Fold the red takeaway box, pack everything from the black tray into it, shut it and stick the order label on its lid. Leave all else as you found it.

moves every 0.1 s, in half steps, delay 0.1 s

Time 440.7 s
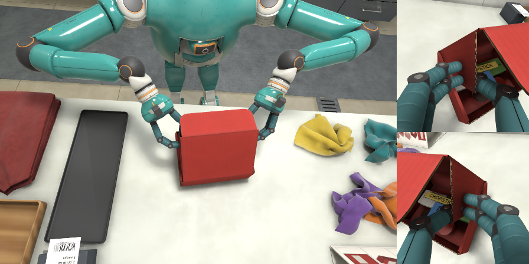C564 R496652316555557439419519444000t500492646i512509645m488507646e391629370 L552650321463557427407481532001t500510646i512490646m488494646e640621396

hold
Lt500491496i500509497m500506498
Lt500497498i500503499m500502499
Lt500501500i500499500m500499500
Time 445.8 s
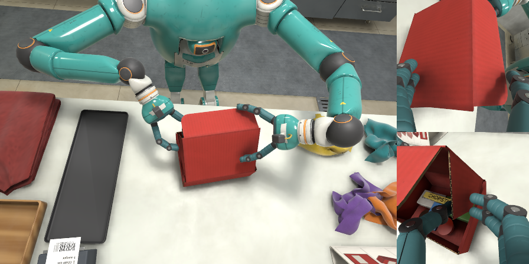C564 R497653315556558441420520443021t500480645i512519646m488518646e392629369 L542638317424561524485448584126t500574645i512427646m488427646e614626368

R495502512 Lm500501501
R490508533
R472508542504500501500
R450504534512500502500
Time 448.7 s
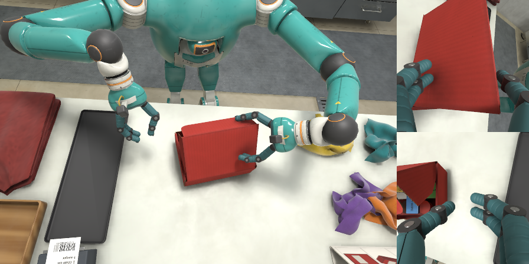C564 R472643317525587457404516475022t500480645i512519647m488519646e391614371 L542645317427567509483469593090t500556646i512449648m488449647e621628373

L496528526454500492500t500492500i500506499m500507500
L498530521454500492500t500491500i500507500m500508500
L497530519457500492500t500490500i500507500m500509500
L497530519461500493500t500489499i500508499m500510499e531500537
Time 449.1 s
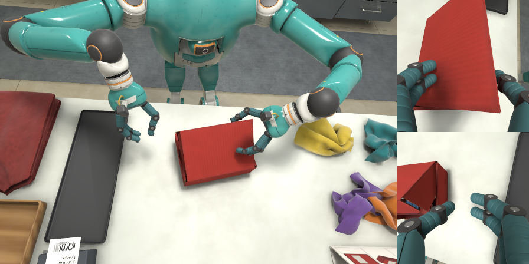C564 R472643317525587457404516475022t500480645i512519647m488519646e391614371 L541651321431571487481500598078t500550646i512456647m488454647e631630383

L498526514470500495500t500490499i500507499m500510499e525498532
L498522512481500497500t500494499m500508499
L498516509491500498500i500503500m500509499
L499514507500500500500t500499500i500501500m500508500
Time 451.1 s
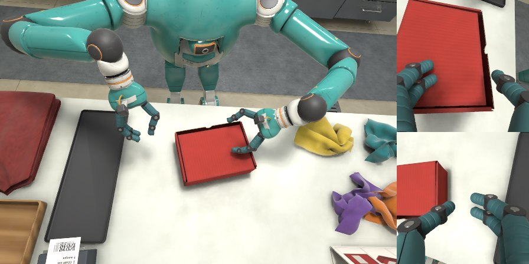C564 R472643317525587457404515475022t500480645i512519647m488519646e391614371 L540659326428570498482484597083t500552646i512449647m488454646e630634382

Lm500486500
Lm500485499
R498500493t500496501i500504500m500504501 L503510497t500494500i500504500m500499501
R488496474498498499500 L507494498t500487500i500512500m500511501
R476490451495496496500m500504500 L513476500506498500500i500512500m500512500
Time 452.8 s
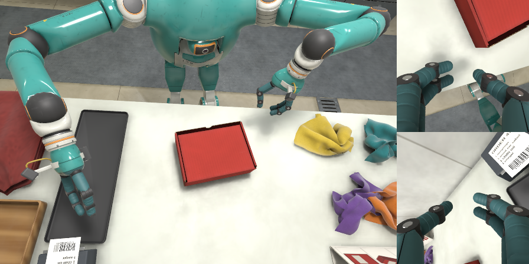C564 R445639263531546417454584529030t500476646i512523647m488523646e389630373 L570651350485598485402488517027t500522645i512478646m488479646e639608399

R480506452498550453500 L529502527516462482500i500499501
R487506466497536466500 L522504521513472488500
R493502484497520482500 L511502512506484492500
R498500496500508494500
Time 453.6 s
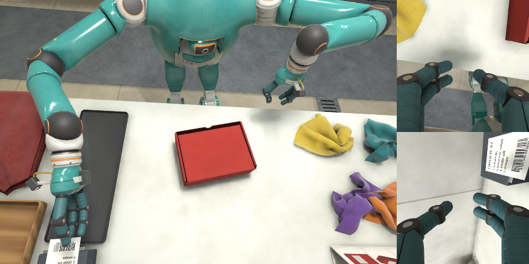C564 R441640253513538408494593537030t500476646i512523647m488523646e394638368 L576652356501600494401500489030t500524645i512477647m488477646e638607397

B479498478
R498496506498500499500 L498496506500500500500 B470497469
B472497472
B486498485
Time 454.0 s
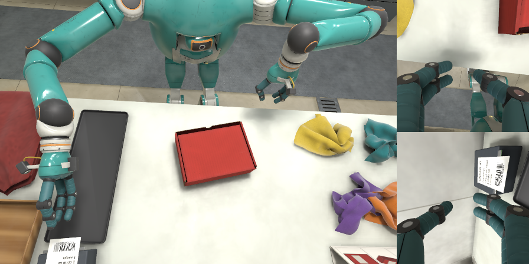C564 R425640268507537407497593537030t500476646i512523647m488523646e386638388 L567651362500600495400500496030t500524645i512477647m488477646e631607398

hold
hold
hold
L499498504
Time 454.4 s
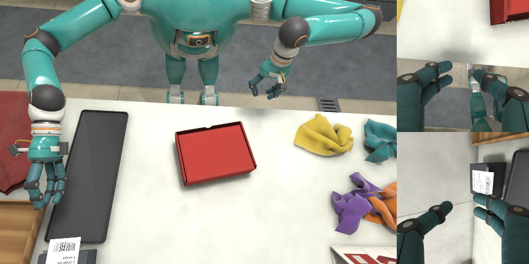C564 R423641270506537407498593537030t500476646i512523647m488523646e385638389 L566652362500600495400500498030t500524645i512477647m488477646e631607398

hold
hold
R501528490
R501556483
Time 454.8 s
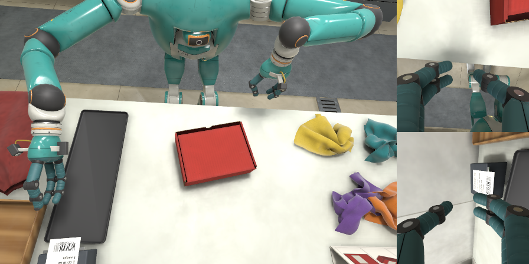C564 R422641270506537407498593537030t500476646i512523647m488523646e386639389 L566652362500600495400500498030t500524645i512477647m488477646e631607398

R502578476
R502586473
R504576477
R501554483
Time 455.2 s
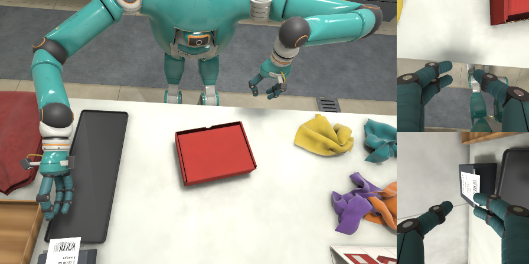C564 R423660265506537407498593537030t500476646i512523647m488523646e390649387 L566652362500600495400500498030t500524645i512477647m488477646e631607398

R499530492
R501510498
hold
hold
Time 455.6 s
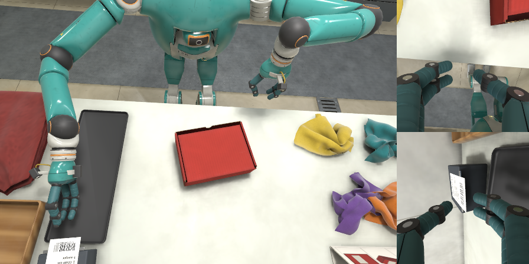C564 R423663264506537407498593537030t500476646i512523647m488523646e391651387 L566651362500600495400500498030t500524645i512477647m488477646e631607398

hold
hold
R498498499
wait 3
R503508484
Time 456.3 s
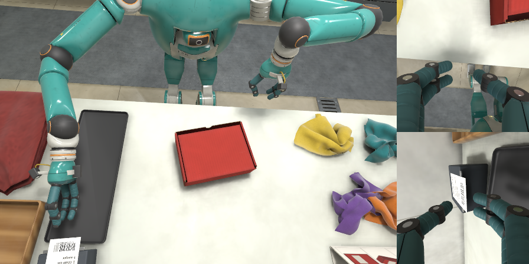C564 R423663264506537407498593537030t500476646i512523647m488523646e391650386 L566652362500600495400500498030t500524645i512477647m488477646e631607398

R507518467500498500500
R512524455
R510524451
R507520458
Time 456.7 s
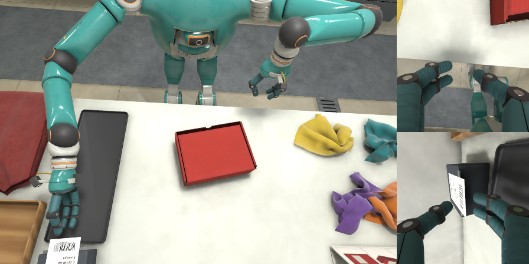C564 R425667256507537407498593537030t500476646i512523647m488523646e399651380 L566652362500600495400500498030t500524645i512477647m488477646e631607398

R503514469
R501506483
hold
hold
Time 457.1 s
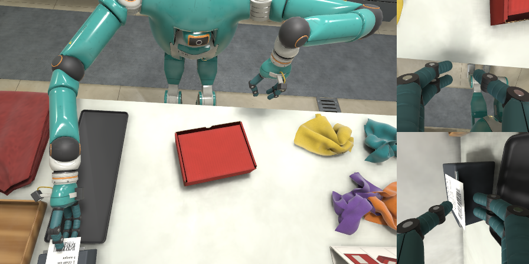C564 R426670250507537407497593537030t500476646i512523647m488523646e403651377 L566651362500600495400500498030t500524645i512477647m488477646e631607398

Rt500505500i500495500m500496500
hold
Rt500505500i500494500m500496500
Rt500505500i500494500m500496500
Rt500505500i500494500m500496500
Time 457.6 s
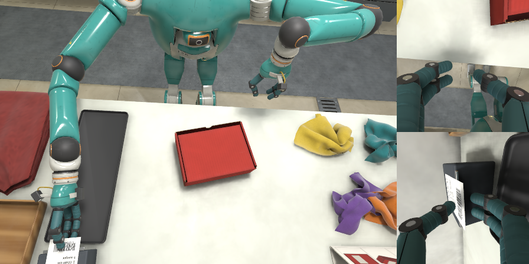C564 R426670250507537407497593537018t500482646i512517647m488519646e403651377 L566651362500600495400500498030t500524645i512477647m488477646e631607398

Rt500505500i500494500m500496500
Rt500505500i500494500m500496500
Rt500505500i500494500m500496500
Rt500505500i500494500m500496500
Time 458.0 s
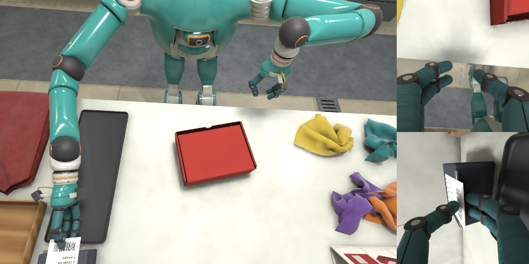C564 R426670250507537407497593537008t500488646i512510647m488514646e403651377 L566652362500600495400500498030t500524645i512477647m488477646e631607398

Rt500505499i500494499m500495500
R500498500502498501500t500500499m500495500
R500480503506498500500i500499499m500495500
R499458504508500499500m500495500e490462494
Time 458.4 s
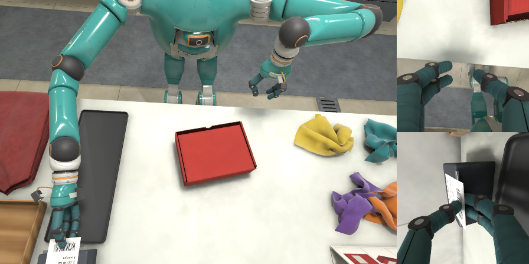C564 R426668250508539408497592539001t500490645i512506647m488508647e402649376 L566652362500600495400500498030t500524645i512477647m488477646e631607398

R499440507514502502500t500501500i500498499m500500499
R500426506520502501500t500504499i500496499m500499499
R504414501530500502500t500507497i500494498m500497498
R515410504537498503500t500506498i500495498
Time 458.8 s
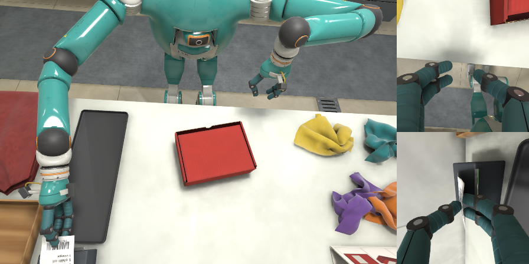C564 R425655251506549413496587549000t500491645i512505646m488507646e403636372 L566651362500600495400500498030t500524645i512477647m488477646e631607398

R546428523530496502500
R570460541517496501500
R579482552510498501500
R582494554504498501500
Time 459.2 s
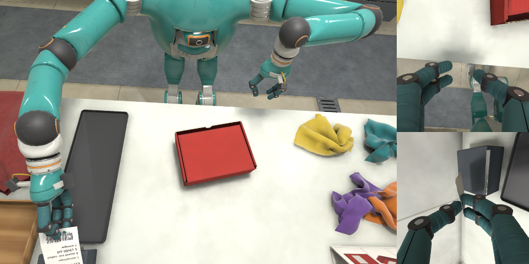C564 R437642258507565424493576564000t500492645i512504646m488507646e407628369 L566652362500600495400500498030t500524645i512477647m488477646e631607398

R587500555503496500500
R587500555503496500500
R587498555503496500500
R585498554503496500500
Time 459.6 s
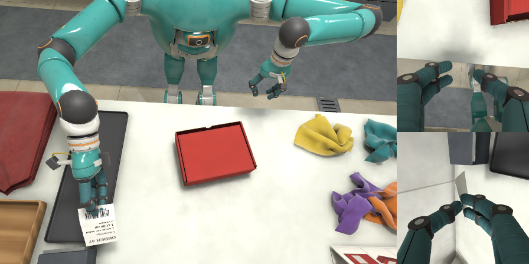C564 R456642271509566426492575566000t500492645i512504646m488507646e407629369 L566652362500600495400500498030t500524645i512477647m488477646e631607398

R587498555503494500500
R587500555503494500500
R586500557503496500500
R586498557503496500500
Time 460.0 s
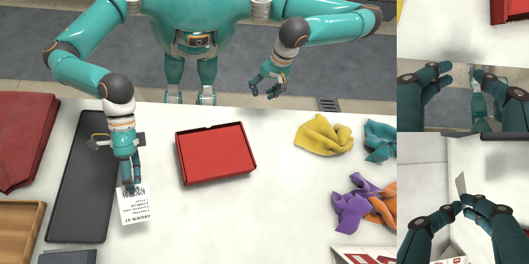C564 R474642283511567427489574566000t500492645i512504646m488507646e412630366 L566652362500600495400500498030t500524645i512477647m488477646e631607398

R585498554503496500500
R585500554504496501500
R587500555504496501500
R585498554503496500500
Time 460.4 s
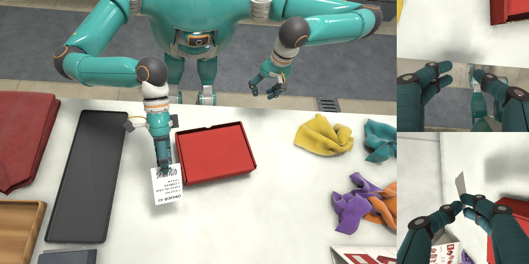C564 R496641297513569429487572568000t500492645i512504646m488507646e423629362 L566652362500600495400500498030t500524645i512477647m488477646e631607398

R586498557503496500500
R586498557503496500500
R582498554503496500500
R579500552
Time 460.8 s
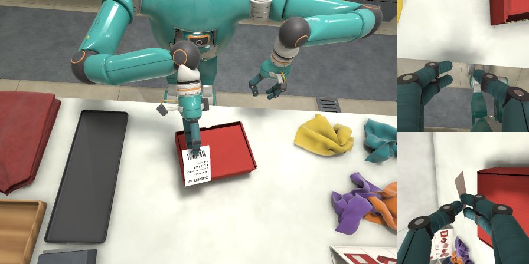C564 R512641309515570430485571568000t500492645i512504646m488507646e437628359 L566651362500600495400500498030t500524645i512477647m488477646e631607398

R564498542502498501500
R546498529
R524500515501498498500
R506500505501498498500
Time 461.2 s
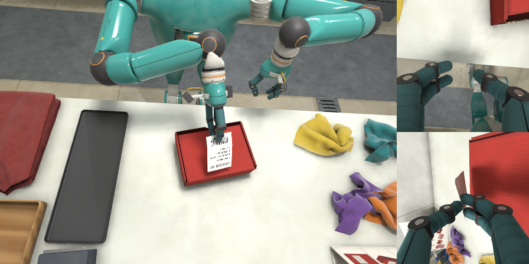C564 R525640317516571431484571569000t500492645i512504646m488507646e446627358 L566651362500600495400500498030t500524645i512477647m488477646e631607398

hold
hold
R497520503500496500500 L491500474500496500500
R495538509500492500500 L481498445502494501500
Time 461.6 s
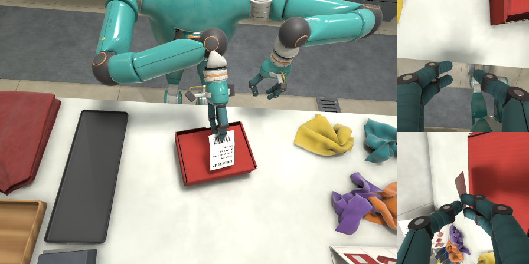C564 R525641317517571431484571569000t500492645i512504646m488507646e445628358 L566651362500600494400500497030t500524645i512477647m488477646e630607396

R492546512500494500500 L471498423503492500500
R494540516 L466498413503490500500
R496538517497498500500 L466498411503490500500
R494538519 L467498409500490500500
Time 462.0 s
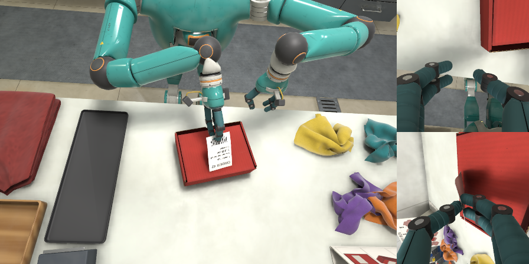C564 R524650320519570432481571568000t500492645i512504646m488507646e441634359 L559651344500600497400500490030t500524645i512477647m488477646e619611382

R494538519494500498500 L467498409500490500500e436500448
R496536517491500498500 L467498409500490500500e431496452
R497532516490500497500e486518504 L467498409500490500500
R497528516490500497500e485506503 L464500409500490500500
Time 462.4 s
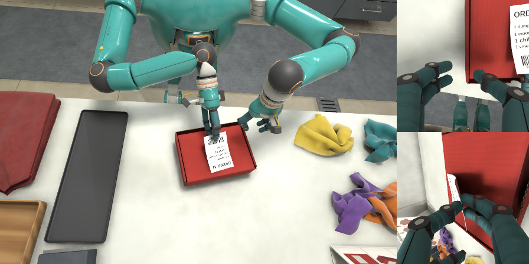C564 R523658324521567428482575564000t500492645i512504646m488507646e438640360 L552651324500600499402500483030t500524645i512477647m488477646e603611371

R498516509493500499500e492498501 L455502417500490500500
Re497498500 L443510431500492500500
L426522458
L416532484
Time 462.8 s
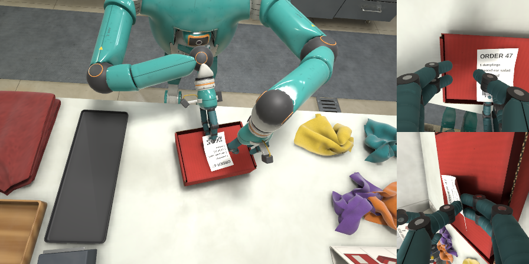C564 R523661326521563425483578561000t500492645i512504646m488507646e437639360 L539653307500600501403500476030t500524645i512477647m488477646e583611364

L433538498
L455540501
L479538503
L492534504
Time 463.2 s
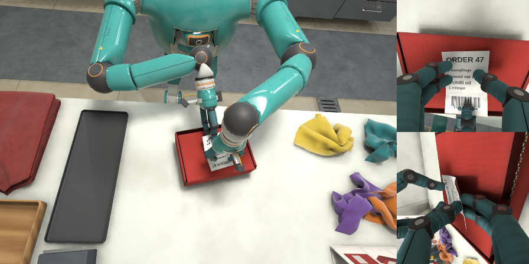C564 R523661326521563426483577561000t500492645i512504646m488507646e437639360 L528661307500600500403500476030t500524645i512477647m488477646e576615362

L499520502
hold
hold
Rt500502499i500497499m500498499 Lt500501501m500499501
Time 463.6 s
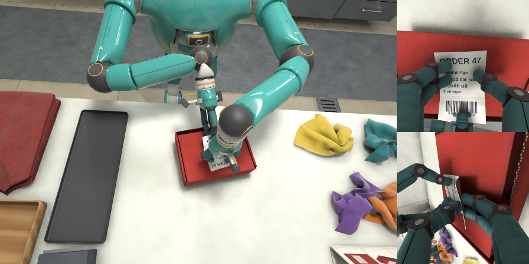C564 R523661326521563425483577561000t500492645i512504646m488507646e437639360 L528662307500600500403500476029t500524645i512476647m488477646e577616362

Rt500500499i500499500m500501500 Li500501500
Rt500498500i500502500m500502500 Lm500499502
Rt500497500i500503500m500503500
Rt500496500i500504499m500504500
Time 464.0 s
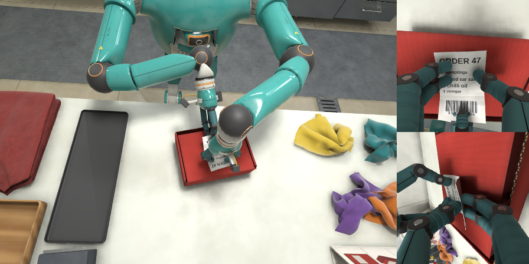C564 R523661326521563425483577561002t500490645i512507647m488509646e437639360 L528662307500600500403500476029t500523645i512477647m488477646e577616362

Rt500493500i500510499m500508499 Lt500502501
Ri500510499m500508499
Ri500509500m500508500
Ri500503500
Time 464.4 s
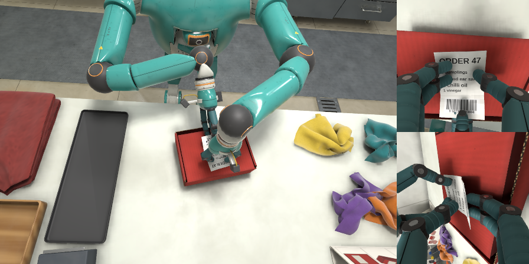C564 R523661326521563425483578561016t500483645i512516646m488517646e437639360 L528662307500600500403500476029t500523645i512477647m488477647e577616362

Ri500499501
R500500503500494500500i500498500 Lt500502501i500501500
R499500502500486500500i500498500m500499500 Lt500503501
R496502499500480500500m500497500
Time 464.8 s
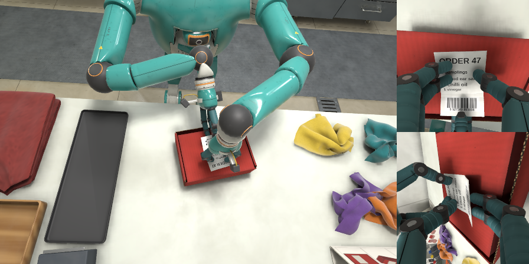C564 R523661326524563426480578560019t500483645i512517647m488520647e435639360 L528662307500600500403500476029t500524645i512477647m488477647e577616362

R494502500500478500500m500496500
R496502502500478500500
R497500503500478500500
R496502505500478500500 Li500501500
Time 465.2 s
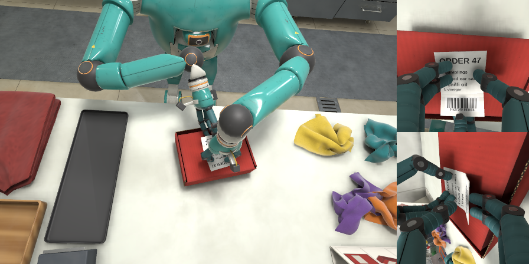C564 R522661327537563432470578555017t500483645i512517647m488517647e427639362 L528662307500600500403500476029t500524645i512477646m488477647e577616362

R496502505501480498500
R496502507501482498500 Lm500498501
R495502509500484500500
R495502512500488500500
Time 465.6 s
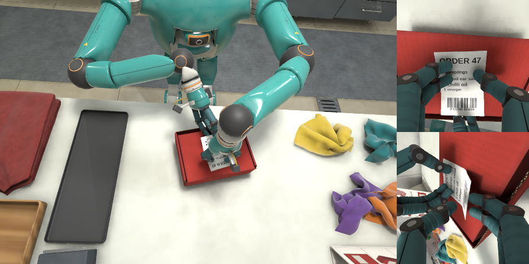C564 R522661329546563437463578551017t500483645i512517647m488517647e421640364 L528662307500600500403500476029t500524645i512477646m488477647e577616362

R494502516500490500500 Lt500504501m500498500
R496502515500492500500
hold
Lt500504502
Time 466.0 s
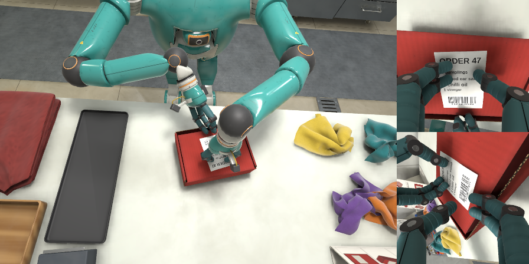C564 R521661332550563440460578548017t500483645i512516646m488517647e418640365 L528662307500600499403499476029t500524645i512477646m488477646e577616362

hold
Ri500501500 Lm500498501
hold
hold
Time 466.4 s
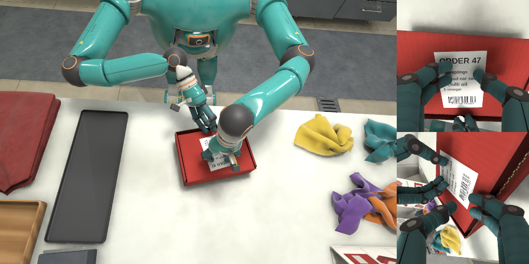C564 R521661332550563440460578548017t500483645i512516646m488517647e418640365 L528662307499600499403499476030t500524646i512477646m488477647e577616362

R501504496
hold
hold
Ri500502501
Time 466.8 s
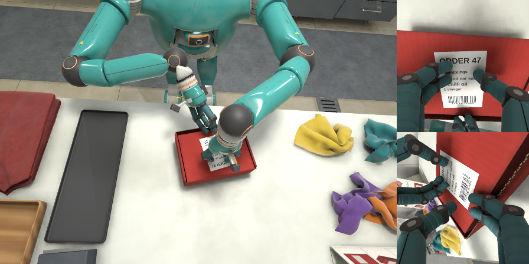C564 R521661332550563440460578548016t500483645i512515646m488517647e418640365 L528662307499600499403499476030t500524646i512477646m488477647e577616362

Li500501501
R498498496503500503500 Lm500499500
R486480488517500514500 L500514500t500505501
R470462477533500526500 L499514502
R448454456541500532500i500500499 L499512504m500501500
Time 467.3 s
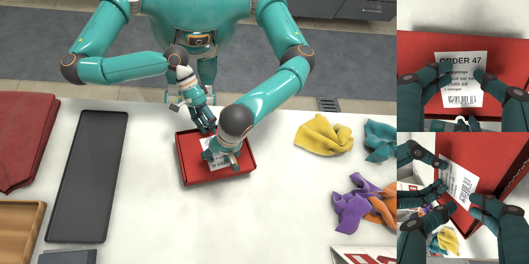C564 R517657330542575449452566558017t500483645i512517647m488516647e420632363 L528662307500600499403500476030t500524646i512478647m488476647e577616362

R431460442539500531500 L499510504503502500500i500500501m500501500
R422470434535500527500i500499500 L496508505
R419478429530500523500 L496508507503502500500t500503501i500498501
R412486433523500519500 L495508522i500498500
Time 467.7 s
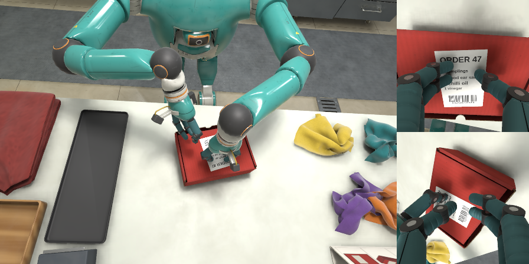C564 R498650314522594474440534572017t500483645i512517647m488516647e422620362 L527662309500600500403500477032t500526646i512478647m488477647e577616362

R407494442517500514500 L492508538t500501500
R405498451511500512500 L488508545i500498500
R406500457508500509500 L490508546
R422502465505500507500 L489502543t500499500
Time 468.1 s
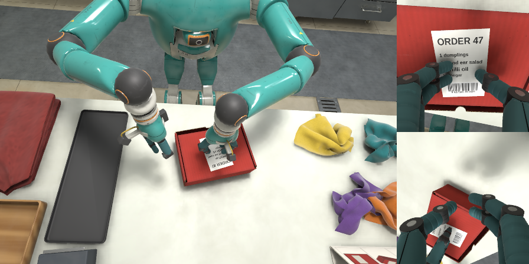C564 R480650305516597482438524574017t500483645i512516647m488516647e419617364 L525662316500600499403500477032t500526646i512477646m488477647e582616363

R443502475505502504500 L490496533
R472500487503502503500 L491484492t500499500
R491500495 L490472450t500499500
L492482425t500499500
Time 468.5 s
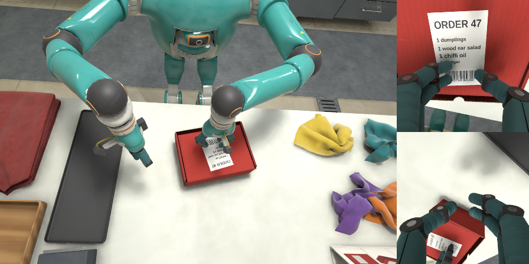C564 R472650301514598484438521575017t500483645i512516647m488516647e417616364 L523659315500600501403500477031t500525646i512477647m488477647e578614362

R500502500 L496498421
L497518448t500499500
L497530485
L497524516
